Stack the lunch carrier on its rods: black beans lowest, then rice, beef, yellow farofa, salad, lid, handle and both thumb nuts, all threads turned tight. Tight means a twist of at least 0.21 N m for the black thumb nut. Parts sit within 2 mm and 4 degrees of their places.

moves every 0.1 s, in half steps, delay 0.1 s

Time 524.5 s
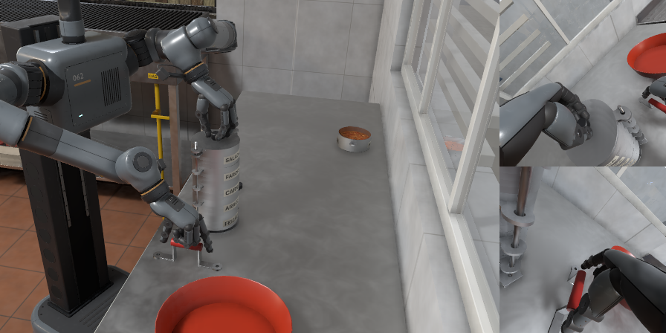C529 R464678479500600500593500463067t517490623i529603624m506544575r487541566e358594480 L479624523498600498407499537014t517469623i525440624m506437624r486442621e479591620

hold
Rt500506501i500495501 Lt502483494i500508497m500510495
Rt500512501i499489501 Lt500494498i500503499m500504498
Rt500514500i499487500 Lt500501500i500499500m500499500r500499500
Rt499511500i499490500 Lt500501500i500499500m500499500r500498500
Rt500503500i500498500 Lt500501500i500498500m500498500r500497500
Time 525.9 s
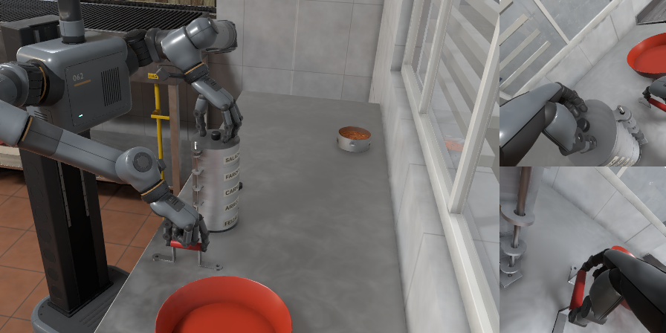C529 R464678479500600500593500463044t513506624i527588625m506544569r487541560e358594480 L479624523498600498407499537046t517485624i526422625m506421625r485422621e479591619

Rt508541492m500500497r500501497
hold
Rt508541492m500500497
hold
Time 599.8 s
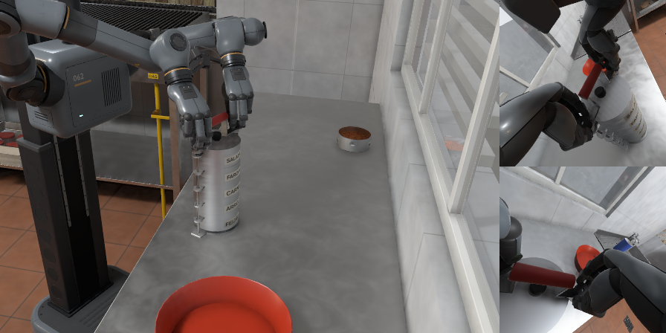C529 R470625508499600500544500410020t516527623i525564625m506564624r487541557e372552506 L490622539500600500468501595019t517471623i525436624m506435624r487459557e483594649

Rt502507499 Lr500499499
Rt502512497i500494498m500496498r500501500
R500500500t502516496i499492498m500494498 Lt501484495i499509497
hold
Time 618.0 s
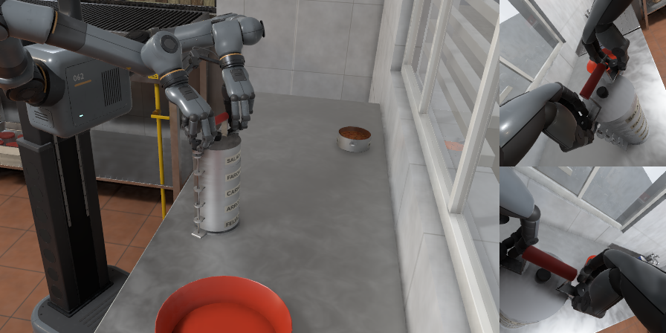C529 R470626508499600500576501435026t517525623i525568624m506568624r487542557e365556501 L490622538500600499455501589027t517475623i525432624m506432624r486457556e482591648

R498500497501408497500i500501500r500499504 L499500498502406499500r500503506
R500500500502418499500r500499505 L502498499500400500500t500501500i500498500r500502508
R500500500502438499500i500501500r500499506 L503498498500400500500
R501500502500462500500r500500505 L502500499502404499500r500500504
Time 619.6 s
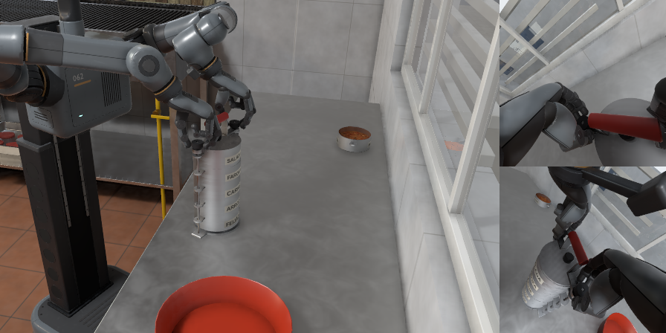C529 R469626508499600500599501516025t517526624i526569624m506567624r487540567e358567491 L490622538501600499401501490025t517474623i526431624m506433624r487460566e476579625

Ri500497501m500499500 L500500500500506500500t500502500i500503500m500499500
R500500500500502500500t501507499i500499500m500497499 L500500500500526500500t501493499i500502500m500503499
R500500500500506500500t502519495i500494498m500491497r500500497e502490506 L500500500500550500500t502478493i499508498m500510496r500500498
R500500500500524500500t502521494i499492497m500490496 L498500501498574501500t502474491i499510497m500513495r500500497
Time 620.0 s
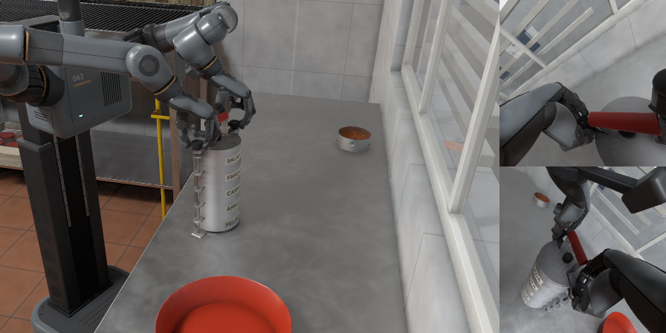C529 R469626508499600500599501515023t517526624i525566625m506566625r487540567e358566491 L490622538501600500400501499023t517473624i525434624m506434625r487460566e477580627

R501498502500548500500t502520493i499491497m500490495r500500497 L498498501498592501500t502475491i499511497m500513495r500500497
R504498502498568501500t502521493i499490497m500488495r500500497 L500498500500594500500t502474490i499513496m500515494r500500497
R503498501500580500500r500500497 L500498500500590500500r500500497
R502498499500590500500t503524492i499490497m500488495r500500497e534460540 L500498500498584501500t502476492i499511497m500514495r500500497
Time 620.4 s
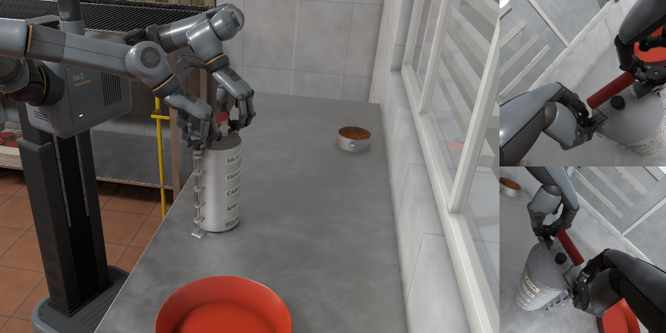C529 R469626508499600500598501482019t516529623i525565624m506564624r487540563e358561495 L490622538501600500419501559018t517470623i525435624m506435624r487460563e480584642

R502498499500598500500t504525491m500487495r500500497 L500498500498578501500t502479493i499509497m500511496r500500497
R503498498500598500500t504524492m500488495e564462556 L500498500498558501500t501482494i500506498m500509496
R503498498499592498500t504522493i499492498m500489496r500501498 L499500498500532500500t500487496i500504498m500508497r500499498e503514505
R502498499497566499500t504520493m500490496r500501498 L499498498500514500500t500490497i500503499m500506498r500499498
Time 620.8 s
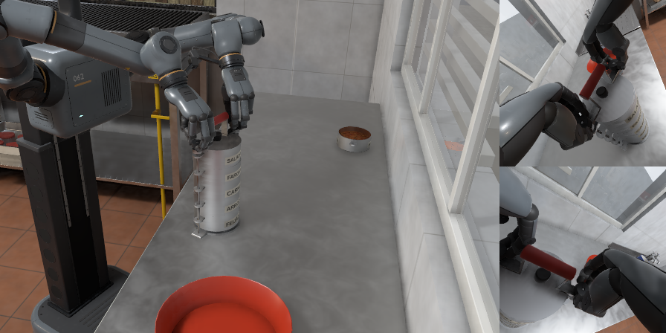C529 R470626508499600501562501422019t516529623i525564624m506564624r487540559e368553505 L490622539501600499463501593019t517470623i525435624m506435625r487460559e482592649

R500498500498530501500t504519495i500494499m500491497 Lt500491497
Rt504516496r500501499 Lt500486496i500505499m500508497r500499499
Rt503515496i500495498m500492497 Lt500484495i499507498m500509496r500498499
Rt502512497i500496499m500494498r500501499 Lt501481494i499508498m500510496
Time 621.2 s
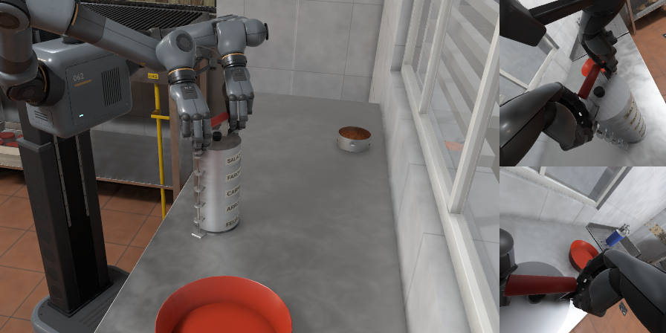C529 R470626508499600499536499407020t516529623i525565624m506565624r487542557e375551510 L490622538501600499469501595020t517471623i525435624m506435625r487459557e483593649

Rt501506499i500498500m500497499 Lt500491498i500503499m500505498r500500501
Rt499500500i500500501m500501500r500499500 Lt500501500i500499500m500499500r500501501
R500500500502482499500t500499500i500501500r500499501 Lt500501500i500498500
R500500500502458499500t500499500i500502500m500501500 L500500500500498500500t500501500i500498500m500498500r500501500
R497500499500432500500t501499500i500502500m500502500 L499500498500482500500t500501500i500497500m500498500
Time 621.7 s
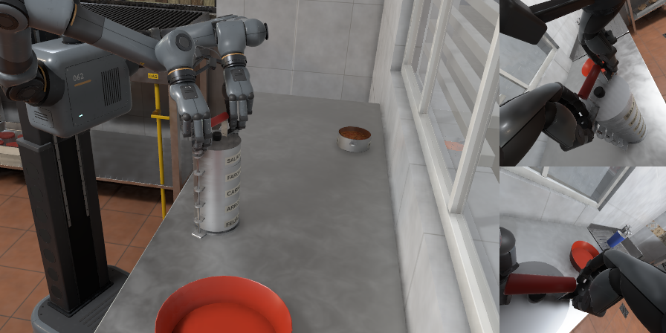C529 R470626508500600500542500409023t516526624i525566625m506566625r487542557e374551509 L490622538501600499469501595023t517473623i525434624m506434625r487458557e483593649

R497500499501410502500t500498500i500503500m500503500e436530449 L499500498502460499500t500503500i500496500m500496500
R497500499500402500500t500496500i500503500m500505500r500499504 L499500498502436499500i500499500m500497500
R497502499502402499500i500503500m500503500r500499505 L499500498500418500500m500498500
R497502499502408499500r500499506e466536468 L501500497500406500500t500501500i500499500m500498500r500501504
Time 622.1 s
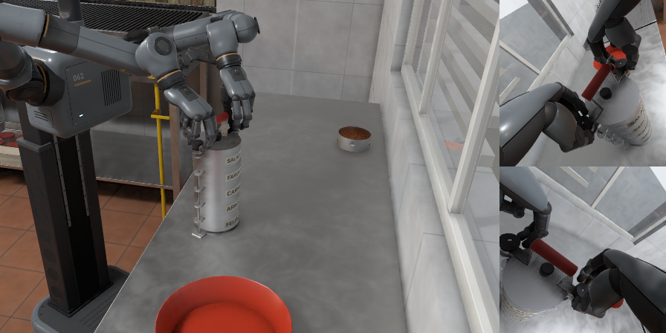C529 R470626508499600500587501450029t516524624i526569625m506570625r487541558e362557499 L490622538501600500443501582029t517476623i526431624m506430625r487459557e482588647

R499500498502418499500r500500505 L502500499500400500500t500501500r500501505
R500498500502436499500t501500500r500500504 L503500501502400499500i500498501r500500507e479462420
R500500500500460500500 L503500501502404499500r500500505
R500500500500482500500 L500500500502426499500r500500504
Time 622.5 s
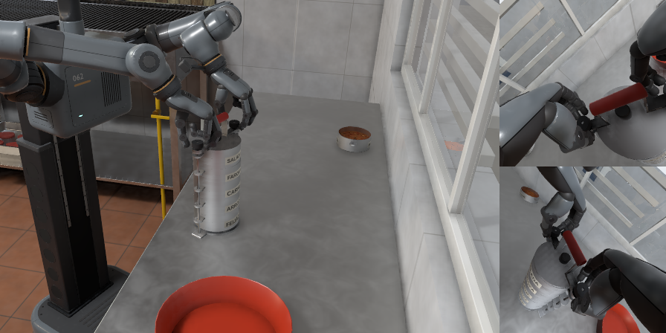C529 R469626508499600500600501509033t516522624i526571625m506571625r487540565e357565493 L490622538500600499402501522031t517477623i526429624m506429625r487460562e478580633

R499500503500494500500r500500501 L498500501502464499500
hold
hold
hold
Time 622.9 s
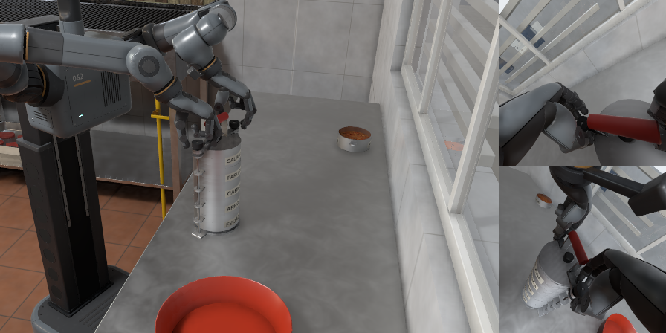C529 R469626508499600500598501518033t517522624i526571625m506571625r487540567e358566492 L490622538501600499401501489032t517477623i526429625m506429625r487460566e476578625

hold
R501500497t500503500i500497500m500497500 Lt500498500i500503500m500502500
R501500497t500506500i499494500m500494500 Lt500496500i499506500m500505500
R500500500500502500500 Lm500505500
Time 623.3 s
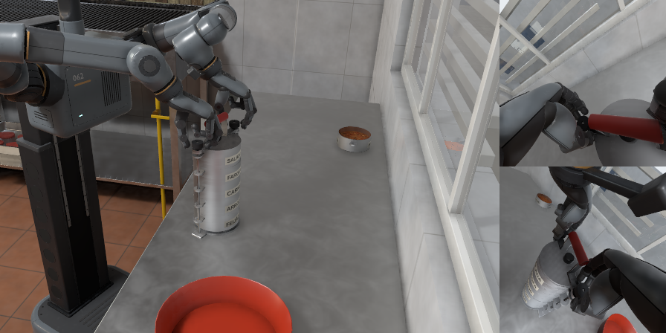C529 R469626508499600500598501517031t517523624i526570625m506570625r487540567e358566492 L490622538501600499401501489031t517477623i526430625m506429625r487460566e476578625

Rt500504499i500497499m500498499 L501500502500502500500t500496500i500504500m500505500
Rt501515496i500494498m500494497r500500498 Lt500495499i500504499m500503499
R500500500500502500500t502519494i499492497m500492496r500500497 L500500500500506500500t501481494i499511496m500508496r500500498
Rt503525492i499489497m500489496r500500497 L500500500500526500500t503469488i499517494m500514494r500500497
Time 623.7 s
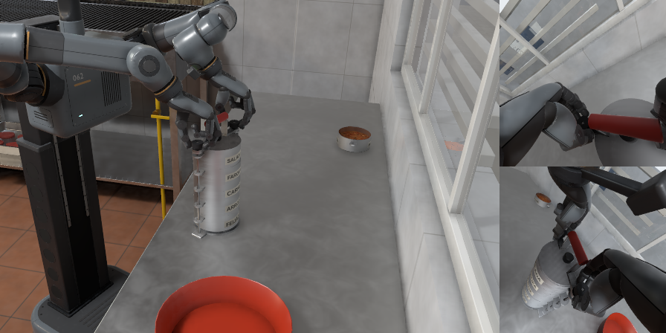C529 R469626508499600500599501517021t517528623i525565624m506565624r487540566e358566492 L490622538501600499401501490022t517473623i525435625m506434625r487460566e476578625

R501498502500506500500t503526490i499488496m500488495r500500497 L498500501500550500500t503471489r500500497
R501498502500524500500t503526490i499487496m500487495r500500497 L499500503498574501500r500500497
R503498501500548500500t503525491m500488495r500500497 L499500503499592503500t504474490i499515495r500500497
R503498501498568501500t503522492i499488496m500489496r500500497e507464529 L499500503500594500500t503477492i499513496m500511496r500500497
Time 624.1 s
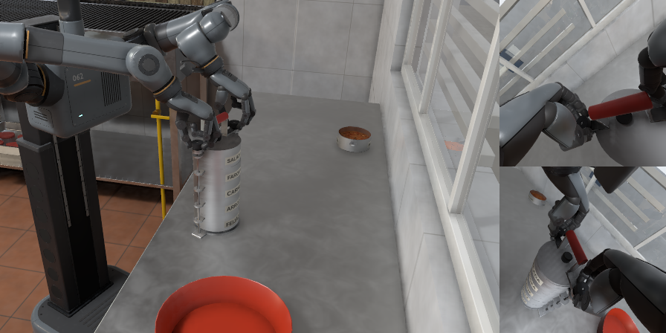C529 R469626508499600501600501508019t517530623i525565624m506564624r487540562e358565493 L490622538501600499403501526019t516471623i525436624m506435624r487460563e478580634

R503498501498580501500t502520493i499490497m500491496 L500500500500590500500t503481494i499511497m500509497r500500497
R503500501500590500500t502517495i499492498m500493498r500501497 L500500500498584501500t502484495i499510497m500507497
R502500499499598498500t502515496i499493498e551458547 L500500500498576501500t502487497i499509498m500506498r500499498
R502498499499600498500t502514496m500494498 L500500500500558500500t502489497i499507498m500505498r500499498
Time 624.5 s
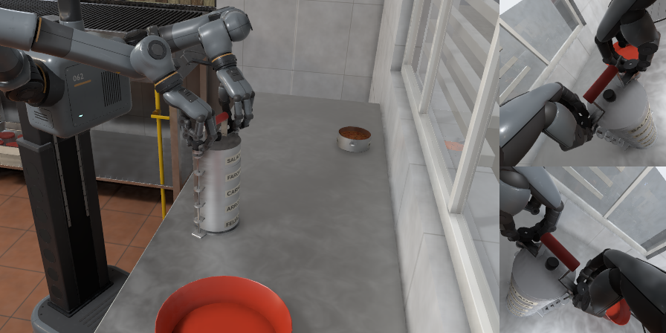C529 R470626508499600500587501451019t516529623i525564624m506564624r487541559e362557499 L490622538501600500442501581019t517471623i525436625m506435624r487460559e481588647

R502500499500592500500t502513497i500494499r500501499e568470558 L501500502500532500500t502489497
R501498497500566500500t502512497i500495499m500495498 L500500500501514502500t501491498i500506499m500504499r500499499
R500498500500528500500r500501499 Lt500490497i499507498
R500500500501508502500t502511497i500496499m500496499 L499500498500502500500t500487497i499508498m500505498r500499499
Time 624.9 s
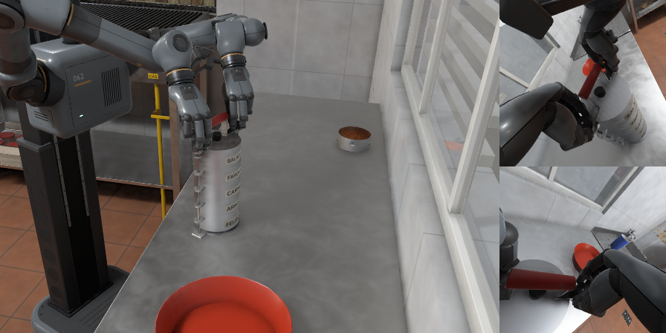C529 R470626508500600500540500408020t516528623i525564624m506564624r487542557e374550510 L490622538501600500468501595020t518472623i525435625m506435624r487458557e482592649

Rt502510498i500497499 Lt500488497
Rt502509498m500497499 Lt501488497
Rt501504499i500498499m500498499 Lt501494498i500503499m500502499
R499500498500498500500t499500500i500499500m500500499 L500500500500498500500t501500500i500499500m500499500
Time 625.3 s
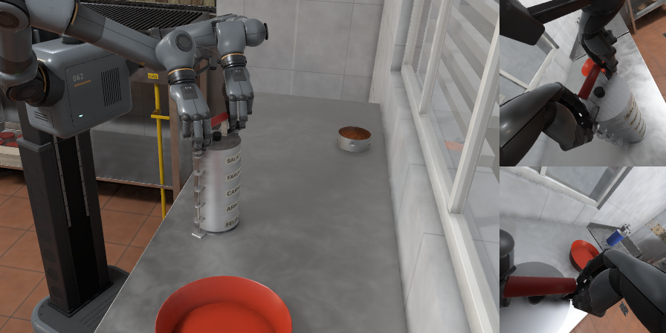C529 R470626508499600500537500407020t516528624i525564624m506565624r486543556e375550511 L490622538501600500469501595020t517472623i525436625m506435624r486457556e482592649

R500500500500482500500t500499500i500501500m500501500 Lt500501500
R500500500500458500500t500499500i500502500m500502500 Lt500501500i500498500m500498500
R498500501500432500500t500498500i500503500m500502500e448518458 L500500500500484500500t500502500i500498500m500498500
R497500499500410500500t500497500i500504500m500503500 L499500498500458500500t500503500i500497500m500497500
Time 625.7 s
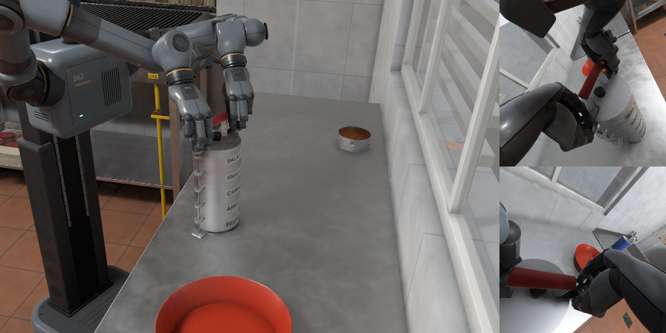C529 R470626508499600500551500414024t516526624i525565624m506566624r486543556e372551508 L490622538501600499468501595024t517474623i525434625m506433624r486457556e482592649

R496500501502402499500t500496500i500504500m500504500r500499504e436538449 L497500499500434500500t500504500i500497500m500497500
R496500501502402499500t500498500r500497506 L498498497502418499500t500502500i500496500r500501504
R497500499502408499500i500502500r500498507e468550456 L501498497502406499500m500498500r500502506
R501500497502418499500r500499506 L502498499500400500500r500502508
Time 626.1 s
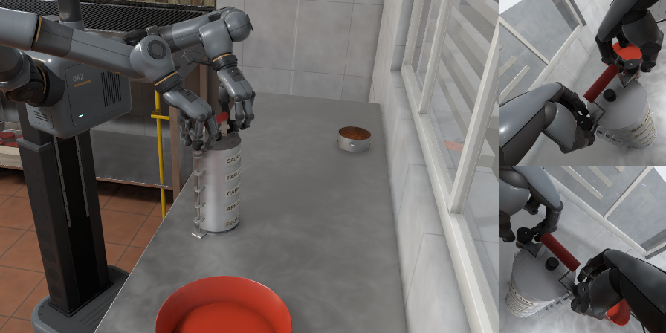C529 R470626508499600500595501468032t516522624i526570624m506570624r487541560e359559497 L490622538500600500429501571031t517477623i526430625m506430624r487458557e481586645

R502500499502436499500r500500504 L503500498500400500500
R501500502500462500500 L502500499502406499500r500500504
R500500500500482500500r500500501 L499500503502428499500
R498498501r500500501 L499498503502464499500
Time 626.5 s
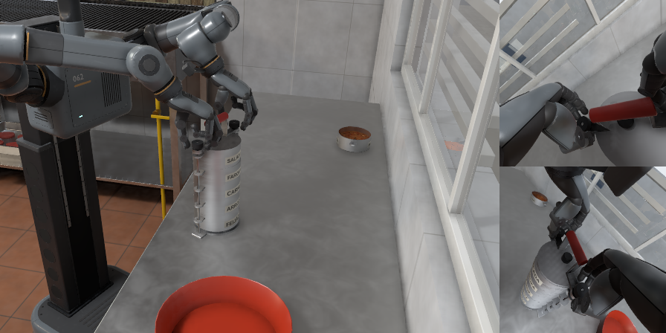C529 R470626508499600500599501515032t516522624i526571624m506571624r487540566e358566492 L490622538500600499400500504032t517477623i526429625m506429624r487460565e477579629

hold
L498500501
hold
hold
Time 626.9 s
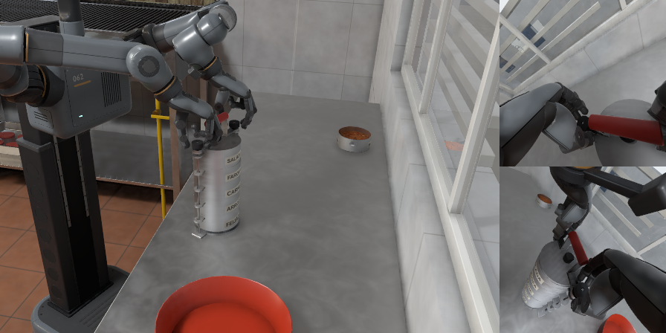C529 R469626508500600500598500518032t516522624i526571624m506571624r487540567e358567491 L490622538501600499401501488032t517477623i526429625m506429624r487460566e476579624

Rt501503500i500499500m500498500 Lt500499500i500503499m500502500
R500500500t501506500i500496500m500496500 Lt500496500i499506499m500504500
Rm500496500 L500500500500502500500i500505500m500504500
R501500502500502500500t500504500i500496500m500496500 L501500502t500496500i500504500m500504500
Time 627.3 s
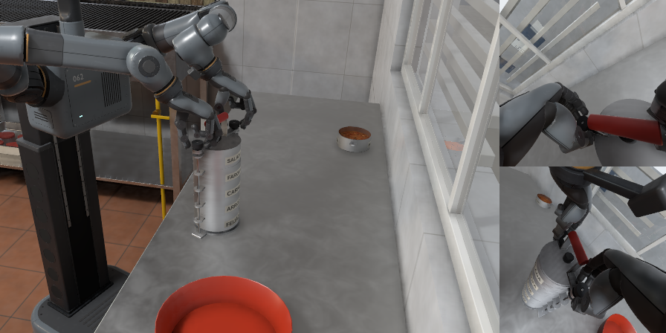C529 R469626508499600500598500518028t517525624i526570624m506569624r487540567e358567491 L490622538501600499401501488028t517476623i525432624m506431624r487460566e476579624

Rt500503499i500499500m500499500 L501500502500502500500t500497500m500503500
R500500500t501515496i500495499m500495498r500500498 L500500500500506500500t500495499
R500500500500502500500t502525492i499490497m500490496r500500497 L498500501500526500500t501485496i499507498m500506498r500500498
R501500502500506500500t503526490i499489496m500489495r500500497 L498500501500550500500t502476491i499512496m500510495r500500497
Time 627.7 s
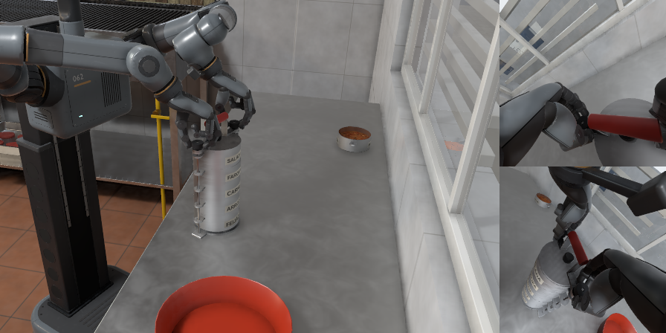C529 R469626508499600500599501517022t517528623i525566624m506566624r487540566e358567491 L490622538501600500400501491023t517473623i525434625m506434624r487460566e476579625

R503498501500524500500t503526490i499488496m500488495r500500497 L501500502498576501500t502478492m500511495
R503498501500548500500t503527489i499488496m500487494r500500497 L501500502498592501500t501480494i499513497m500511496r500500497
R503498501498568501500r500500497 L499500503498594501500t502479493i499513496m500512496r500500497
R503500501498580501500t504526490m500488495r500500497e519462528 L500500500500590500500t502476492i499514496
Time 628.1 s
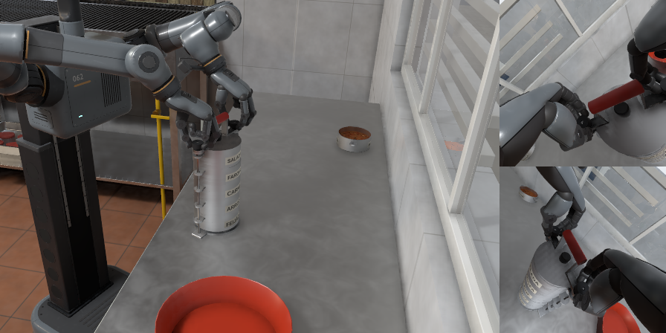C529 R469626508499600500600501497019t516530623i525565624m506565624r487540562e357565493 L490622538501600500410501543019t517471623i525435624m506435624r487459563e479582638

R504500499500590500500t504523492i499489497m500489496r500500497 L500500500500584500500m500512495r500500497
R503498498500598500500t503522492i499491497m500490496r500501497e552458545 L500500500498576501500t502479493i499512496m500511496
R503498498500598500500t503520494i499492498m500491497 L500500500498558501500t501482495i499509497m500508497r500499497
R502498499498594501500t503518494i499493498m500492497r500501499 L503500501500534500500t501485496i499508498m500507498
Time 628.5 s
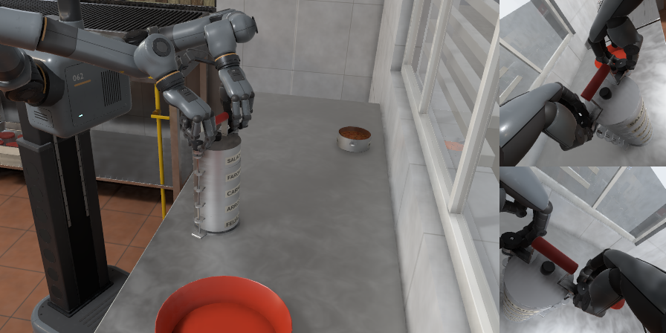C529 R470626508499600501577501436019t516530623i525565624m506565624r487540558e364556500 L490622538501600500453501588019t517471623i525436624m506435624r487459559e482590648

R502498499498566501500t503517495r500501499e552480542 L502500499500514500500t500490497i500506498m500505498r500499498
R499500498500530500500t503515495i500494498m500493497r500501499 Lt500493498i500505499m500504499r500499499
Rt503516495r500501499 Lt500492498r500499499
R499498498t504517495m500492497 Lt499493499i500504499m500503499
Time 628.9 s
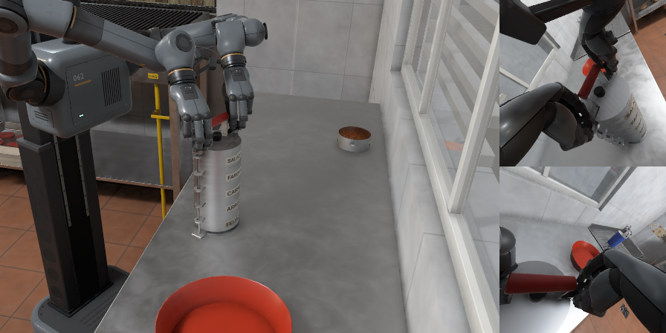C529 R470626508500600500538500407020t516529623i525565624m506566624r487542557e375552508 L490622538501600499468501595020t518472623i525436624m506435624r487458557e482592649

Rt503513496i500495499m500494498r500501500 Lt500491498i500505499m500504498
Rt503518494i499493498m500492497
Rt503521493i499491498m500490497 Li500504499m500503499
Rt503524491i499489496m500489495 L501500502t500492498
